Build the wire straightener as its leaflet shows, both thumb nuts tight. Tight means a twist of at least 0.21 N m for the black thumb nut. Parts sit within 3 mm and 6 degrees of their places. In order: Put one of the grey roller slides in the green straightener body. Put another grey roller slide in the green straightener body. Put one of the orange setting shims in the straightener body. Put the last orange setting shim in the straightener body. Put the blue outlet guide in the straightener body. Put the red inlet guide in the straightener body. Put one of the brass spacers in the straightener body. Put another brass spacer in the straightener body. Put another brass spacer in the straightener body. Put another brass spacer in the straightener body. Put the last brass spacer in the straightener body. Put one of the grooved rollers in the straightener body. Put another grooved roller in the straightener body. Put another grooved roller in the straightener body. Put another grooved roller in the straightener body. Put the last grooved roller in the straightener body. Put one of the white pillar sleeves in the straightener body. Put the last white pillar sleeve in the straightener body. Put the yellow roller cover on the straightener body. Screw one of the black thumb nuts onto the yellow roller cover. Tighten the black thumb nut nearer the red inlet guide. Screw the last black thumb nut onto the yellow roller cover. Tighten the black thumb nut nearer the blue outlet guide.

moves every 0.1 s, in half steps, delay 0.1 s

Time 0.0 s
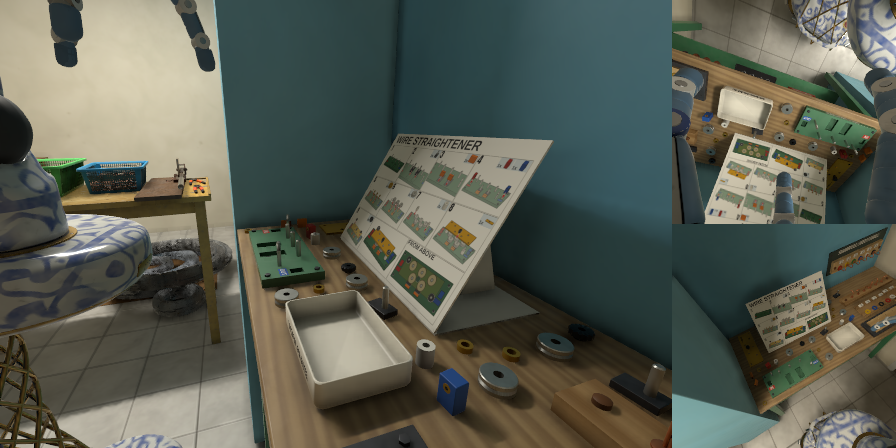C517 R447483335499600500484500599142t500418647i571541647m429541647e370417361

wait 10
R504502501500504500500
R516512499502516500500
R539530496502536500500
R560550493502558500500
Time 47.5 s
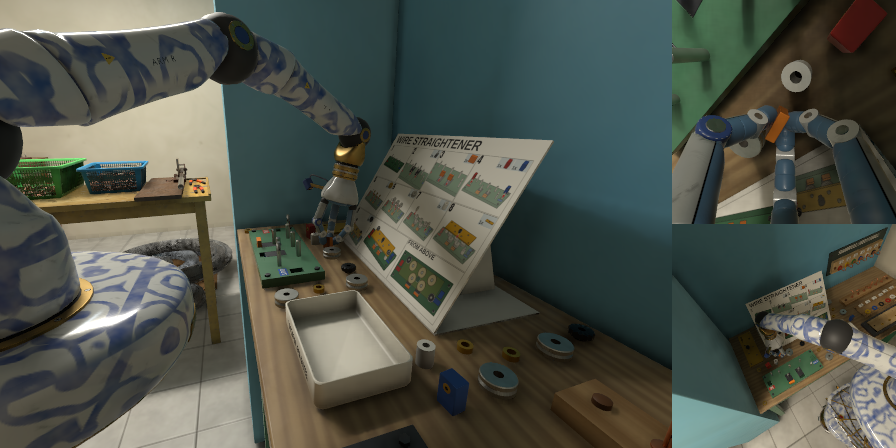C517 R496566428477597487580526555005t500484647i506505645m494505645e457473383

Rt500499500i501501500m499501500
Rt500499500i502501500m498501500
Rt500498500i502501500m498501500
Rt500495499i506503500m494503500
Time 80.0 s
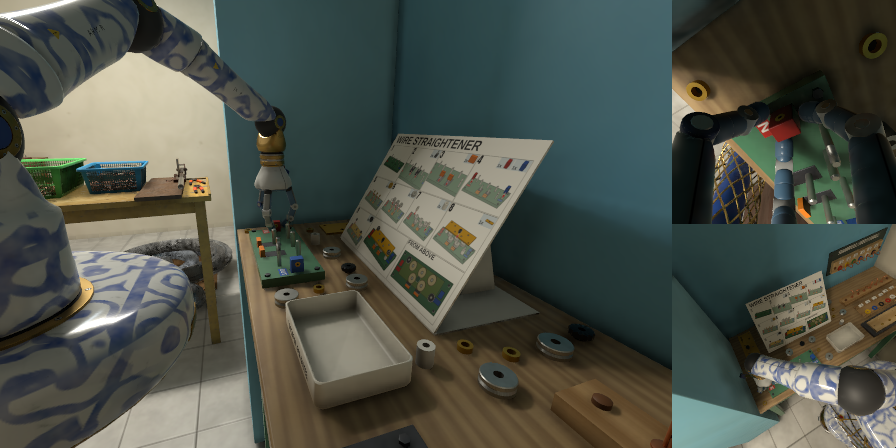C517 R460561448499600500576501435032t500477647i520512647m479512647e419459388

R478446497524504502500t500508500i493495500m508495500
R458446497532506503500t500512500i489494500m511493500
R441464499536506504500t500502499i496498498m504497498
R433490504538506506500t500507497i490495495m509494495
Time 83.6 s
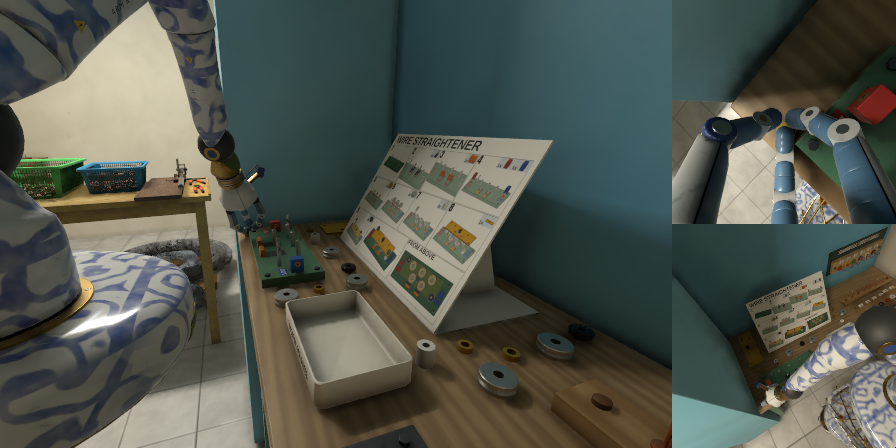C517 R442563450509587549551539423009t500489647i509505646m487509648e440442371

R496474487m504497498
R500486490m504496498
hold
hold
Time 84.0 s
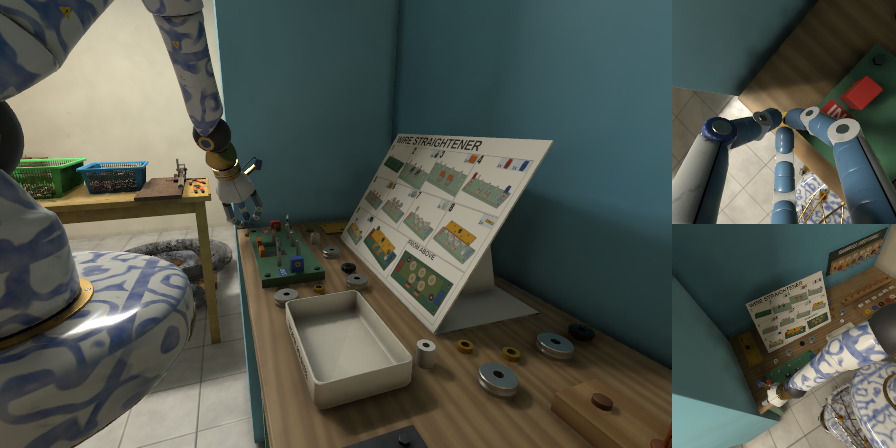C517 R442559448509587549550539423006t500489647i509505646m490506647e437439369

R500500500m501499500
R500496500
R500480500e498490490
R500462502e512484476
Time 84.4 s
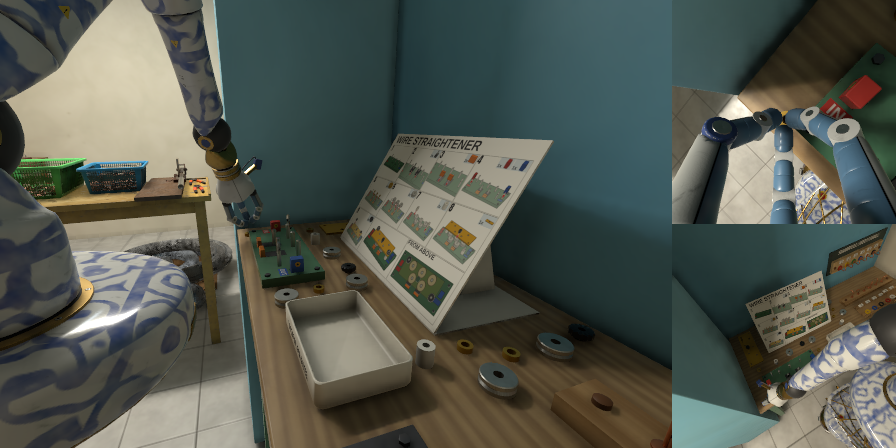C517 R442558448509587549551539423005t500489646i509505646m491505647e437438368

R500440500
R500428498
R500438498
R500458500
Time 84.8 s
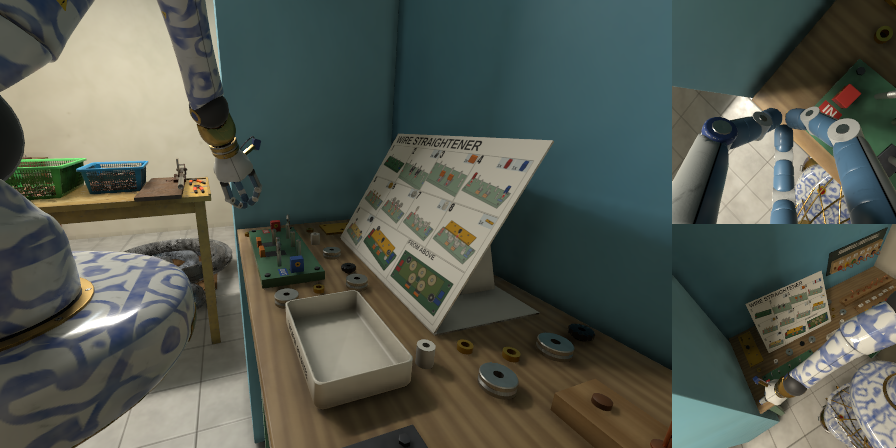C517 R442544448509587549551539423005t500489646i509505646m491505647e443434358

R500478500
hold
hold
hold
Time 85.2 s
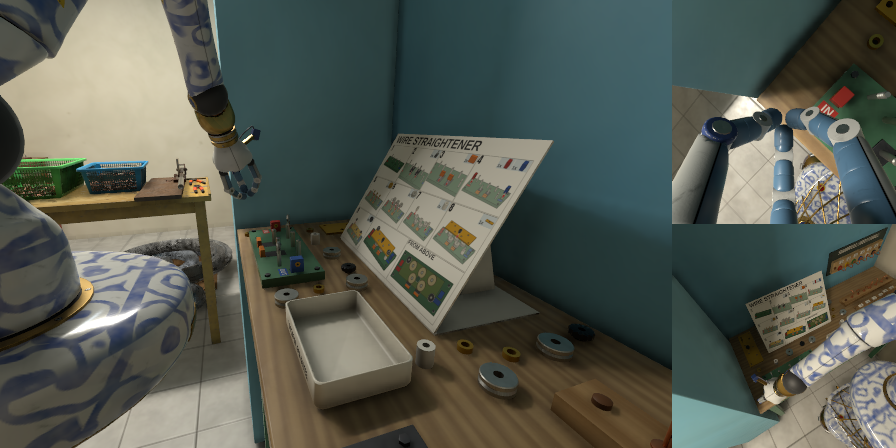C517 R442541448509587549551538423005t500489646i509505646m491505647e444433357

R502500500
R510498504502498498500
R523496508507496493500
R539492508510492487500
R547488507512486486500
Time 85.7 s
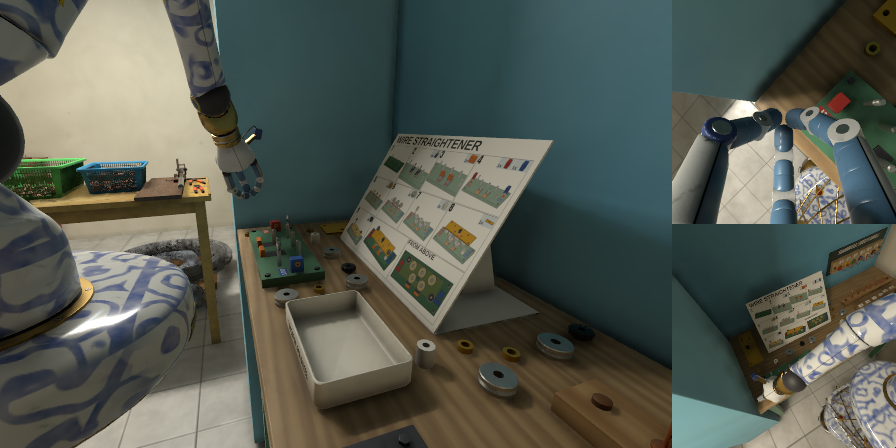C517 R445541450511585552554539425005t500489646i509505646m491505647e443432356

R556486505513482484500
R557484495511478483500e475486492
R556482478504472484500e474484488
R555486458496468485500e476484484
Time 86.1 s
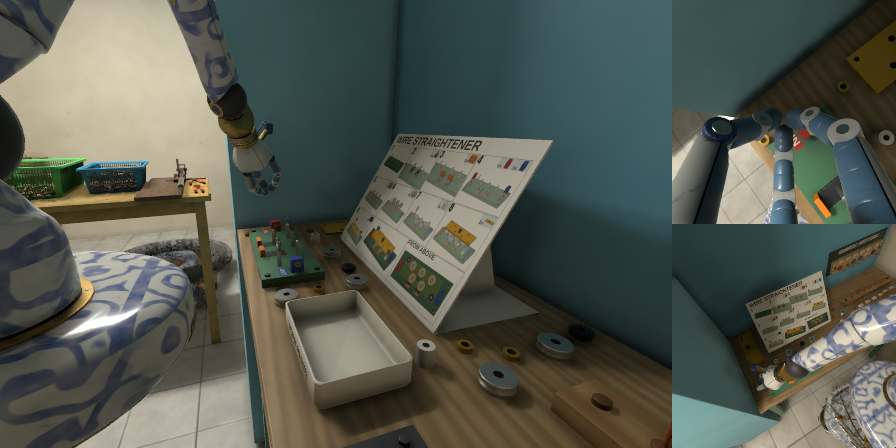C517 R458538450511579561569538438005t500489646i509505646m491505647e439430354

R553494435488468488500e476484482
R550500411479472493500
R548504386468476497500
R549506366460482498500
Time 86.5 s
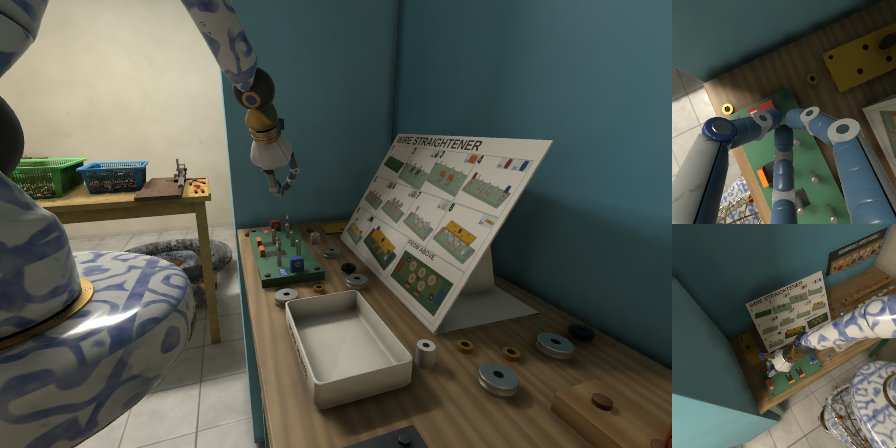C517 R469536433504584554584527452005t500489646i509505646m491505647e434426349

R549504352454488499500e477486480
R546498347453494501500e478490482
R539494352453500503500e484492483
R533490367457502501500e490494486
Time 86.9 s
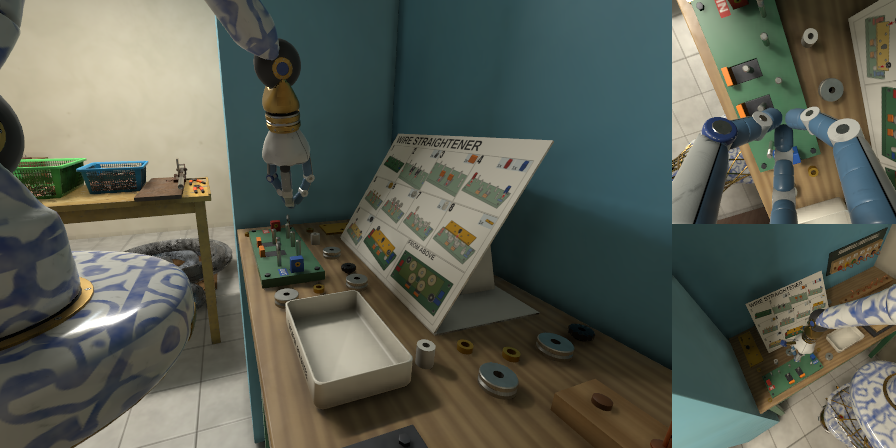C517 R479536400500597525587512453005t500489646i509505646m491505647e430423343

R527488393464504500500e491494491
R518488422472504500500e495496495
R511492453482502499500e496500499
R505498483
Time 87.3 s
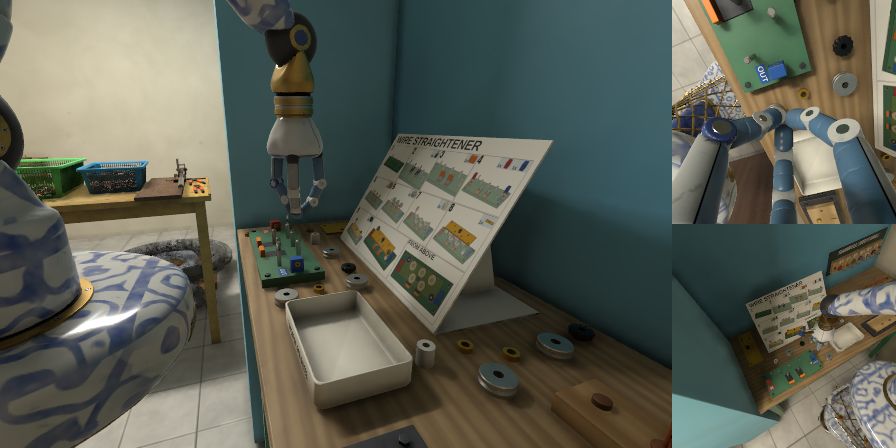C517 R484534378500600502586501449005t500489646i509505646m491505647e429422341

hold
hold
hold
R521504485
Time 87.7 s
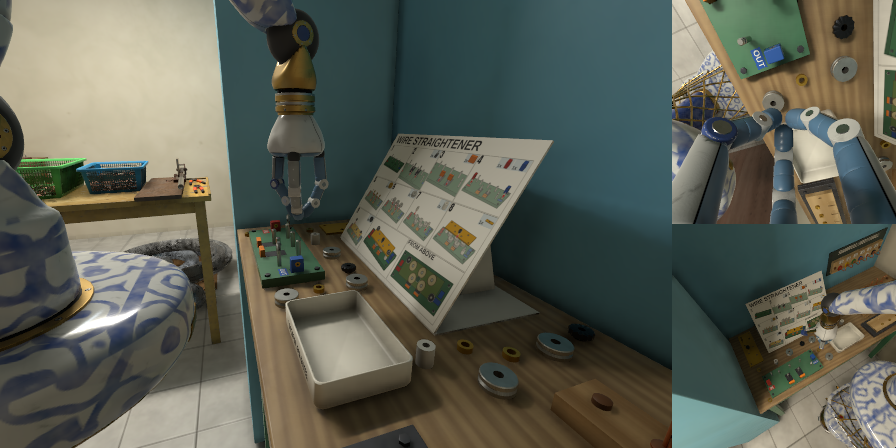C517 R484534377500600500586500449005t500489646i509505646m491505647e429422341

R546510467499500496500
R571514446497502491500
R589518433498502490500
R599520426498500488500
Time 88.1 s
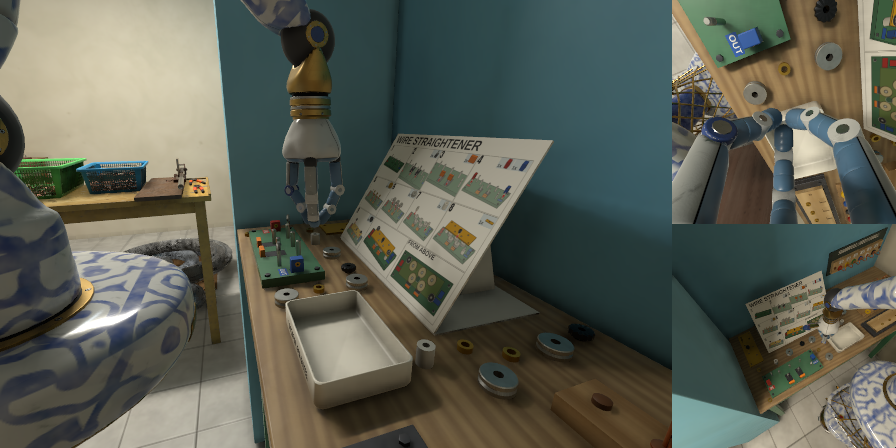C517 R496536368504600499586496448005t500489646i509505646m491505647e435424344

R603522423498500486500
R603520423497500483500
R601520423497500483500
R599522426496500485500
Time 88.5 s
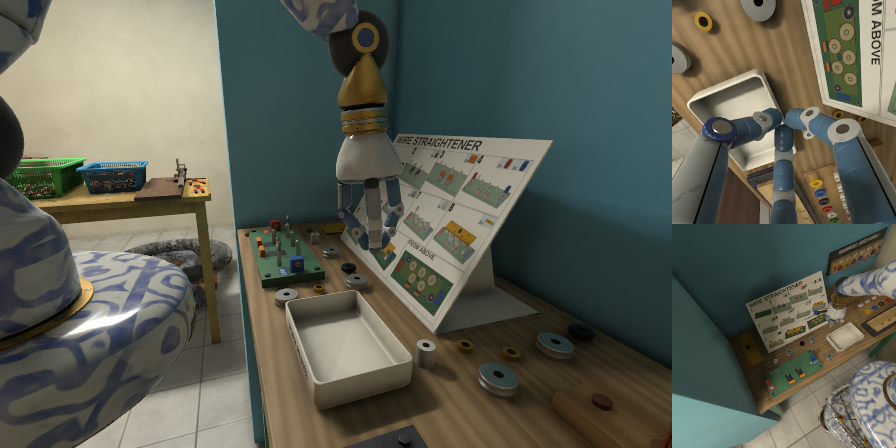C517 R519541351513599497585487449005t500489646i509505646m491505647e448429346

R592526431496500485500
R577542447498500488500
R558556465498500490500
R538558480499500492500
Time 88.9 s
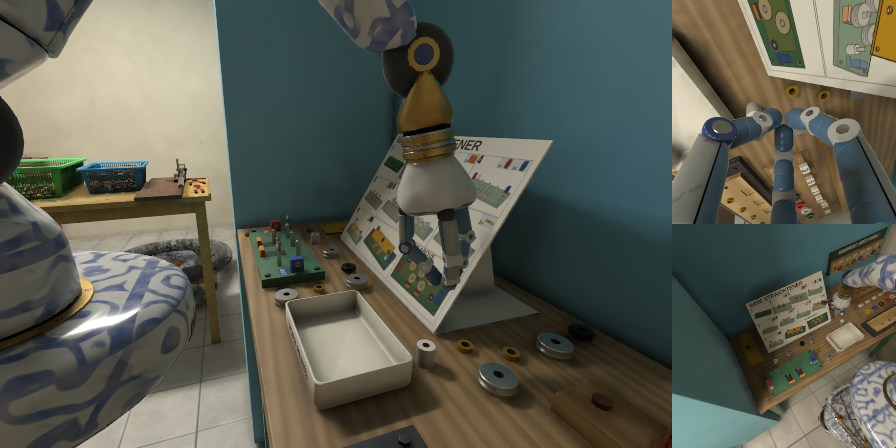C517 R537549338521598495583479449005t500489646i509505646m491505647e463437345

R519550493501500492500
R509528497
hold
hold
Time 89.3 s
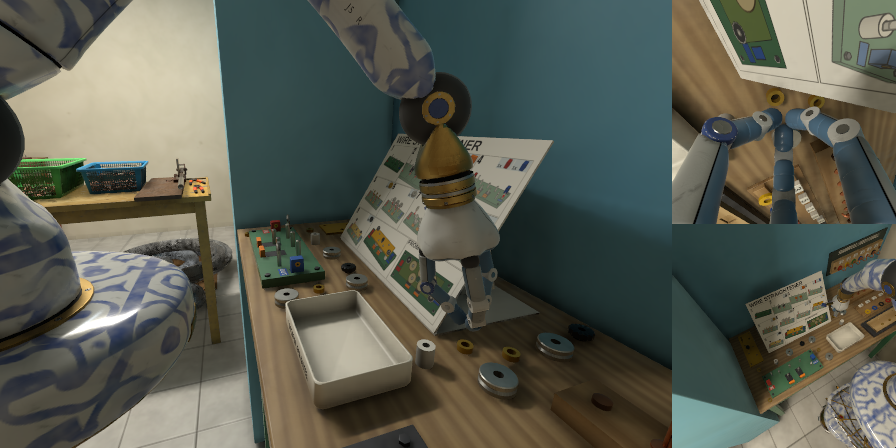C517 R542558336525597495583476449005t500489646i509505646m491505647e467440345

hold
hold
R504514501
R508528501
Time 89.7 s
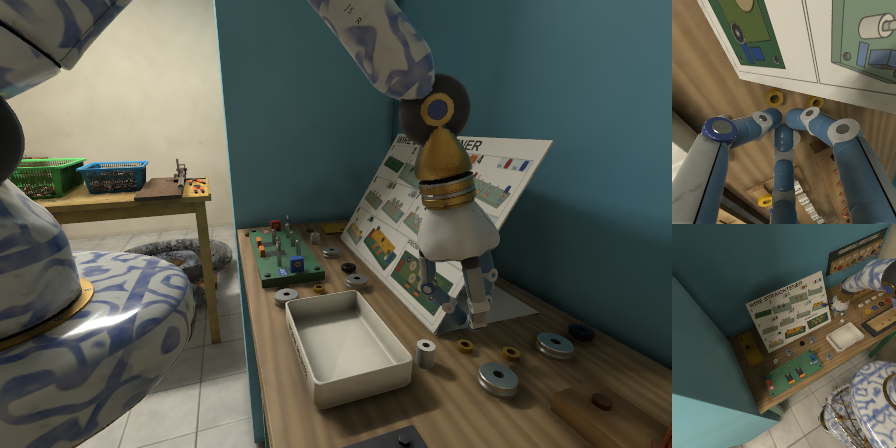C517 R542558336525597495582476449005t500489646i509505646m491505647e468441345

R510530500498498500500
R508526499
R504524499500500500500
R502520500
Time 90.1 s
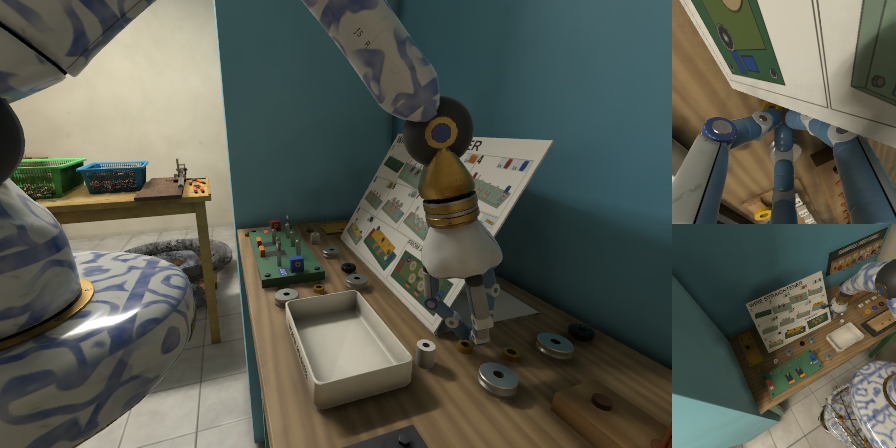C517 R543564336525597494583475450005t500489646i509505646m491505647e472445346

hold
R498506498
R491506491t500496502
R483504481t500495503
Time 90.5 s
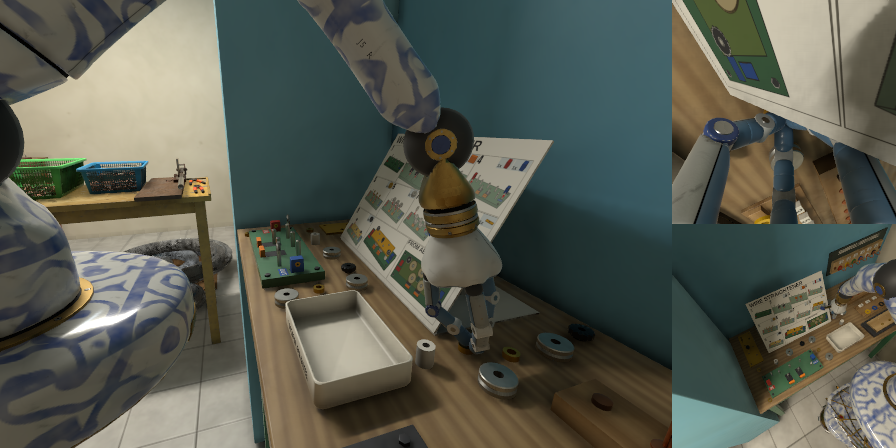C517 R543566336525597495583475450003t500493645i509505646m491505647e473445345

R481502479
R483502481t500495503
R486502486
R489502490t500495503
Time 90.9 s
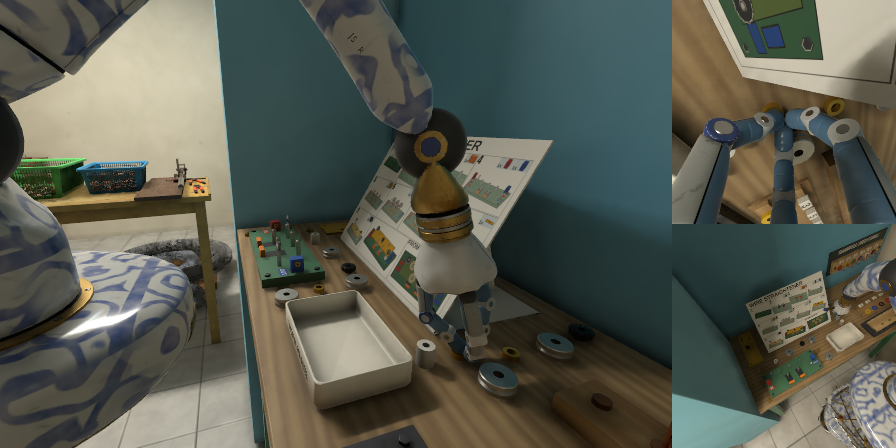C517 R540566332526597495583475449004t500491646i509505646m491505647e472442342

Rt500494503
hold
R498500500
R496496499t500494502
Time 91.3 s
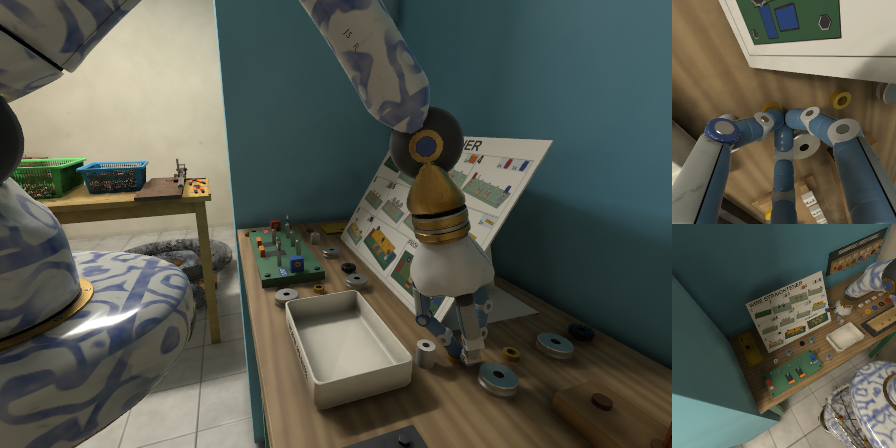C517 R539566331525597495583476449004t500491647i509505646m491505647e472442342

R494486501
R493478503
R492472501t500501499
R492472501t500504499
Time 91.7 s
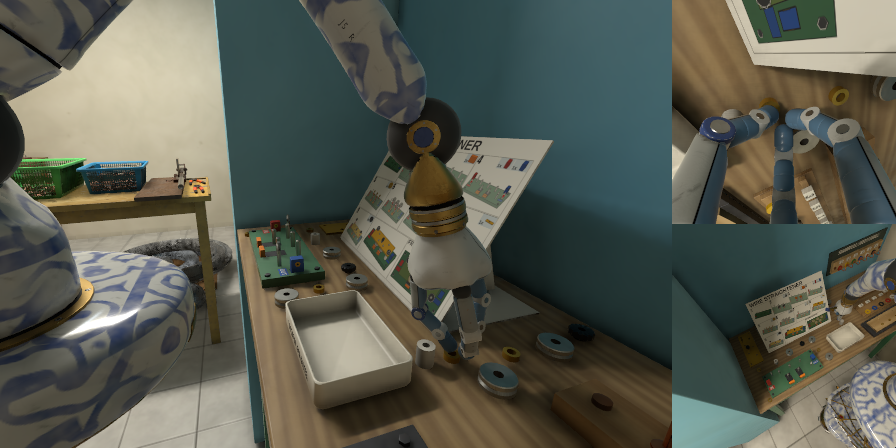C517 R538562331525597495583476450008t500485648i509505646m491505647e468439342

R496482501t500504499
hold
Rt500501499
hold
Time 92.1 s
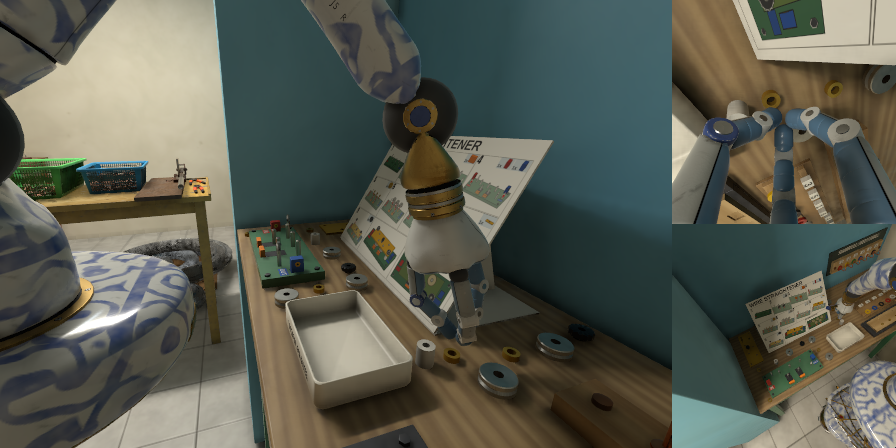C517 R537559331525597495583476449005t500489647i509505646m491505647e467438342

R498496502t500498500i502501500m498501500
R489478506500500502500t500495500i505502500m496503500
R474458514501500506500
R451448529505500521500
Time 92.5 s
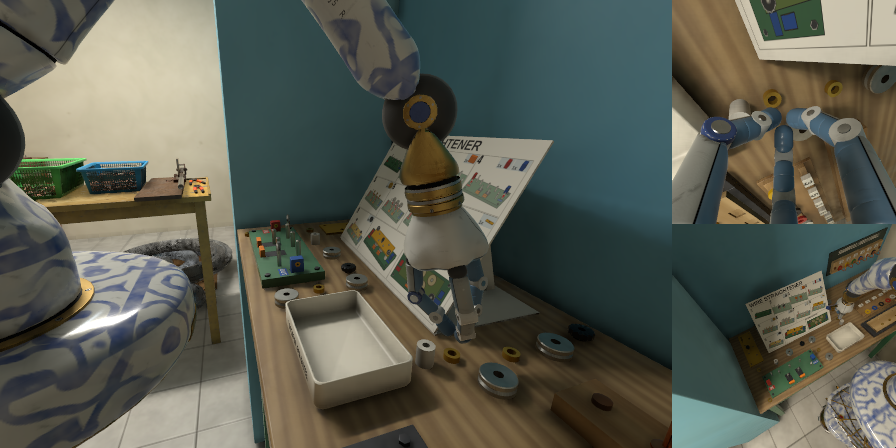C517 R535556332524597495583477450011t500486647i511507646m489507647e462435342

R435446538507500535500e464480509
R440456535507500533500
R456470525504500525500
R478484513502500514500
